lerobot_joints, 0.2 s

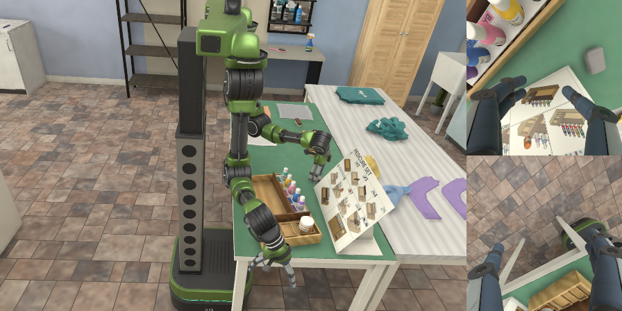R joints 80 0 111 31 -85 132, 208 -620 936, 0 0 -100, -88 47 0, 126, tips 0 -75 146, 12 74 147, -12 74 147. L joints -44 19 88 -42 -109 -93, 478 -72 945, 1 -2 -100, 57 82 -1, 56, tips 0 37 146, 12 -36 147, -12 -36 147. Torso joints 705. Base. Camera 10 -1308 1866, 4 83 -56, 100 -1 7
{"right_j1.pos": 80.2, "right_j2.pos": 0.0, "right_j3.pos": 111.1, "right_j4.pos": 30.8, "right_j5.pos": -84.8, "right_j6.pos": 132.2, "right_grip.pos": 100, "right_thumb_x.pos": 0.0, "right_thumb_y.pos": -74.9, "right_thumb_z.pos": 145.6, "right_index_x.pos": 11.5, "right_index_y.pos": 73.6, "right_index_z.pos": 146.7, "right_middle_x.pos": -11.5, "right_middle_y.pos": 73.6, "right_middle_z.pos": 146.7, "left_j1.pos": -44.3, "left_j2.pos": 18.9, "left_j3.pos": 88.4, "left_j4.pos": -41.5, "left_j5.pos": -108.6, "left_j6.pos": -93.5, "left_grip.pos": 44, "left_thumb_x.pos": 0.0, "left_thumb_y.pos": 37.2, "left_thumb_z.pos": 145.7, "left_index_x.pos": 11.5, "left_index_y.pos": -35.8, "left_index_z.pos": 147.0, "left_middle_x.pos": -11.5, "left_middle_y.pos": -35.8, "left_middle_z.pos": 147.1, "t1.pos": 704.7, "forward.pos": 0.0, "left.pos": 0.0, "turn_left.pos": 0.0}

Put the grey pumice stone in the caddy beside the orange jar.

{"right_j1.pos": 80.2, "right_j2.pos": 0.0, "right_j3.pos": 111.1, "right_j4.pos": 30.8, "right_j5.pos": -84.8, "right_j6.pos": 132.2, "right_grip.pos": 100, "right_thumb_x.pos": 0.0, "right_thumb_y.pos": -74.8, "right_thumb_z.pos": 145.6, "right_index_x.pos": 11.5, "right_index_y.pos": 73.6, "right_index_z.pos": 146.8, "right_middle_x.pos": -11.5, "right_middle_y.pos": 73.6, "right_middle_z.pos": 146.8, "left_j1.pos": -38.7, "left_j2.pos": 13.6, "left_j3.pos": 92.9, "left_j4.pos": -42.7, "left_j5.pos": -111.4, "left_j6.pos": -89.3, "left_grip.pos": 45, "left_thumb_x.pos": 0.0, "left_thumb_y.pos": 38.0, "left_thumb_z.pos": 145.7, "left_index_x.pos": 11.5, "left_index_y.pos": -36.1, "left_index_z.pos": 147.0, "left_middle_x.pos": -11.5, "left_middle_y.pos": -36.2, "left_middle_z.pos": 147.1, "t1.pos": 704.8, "forward.pos": 0.1, "left.pos": 0.0, "turn_left.pos": 0.0}
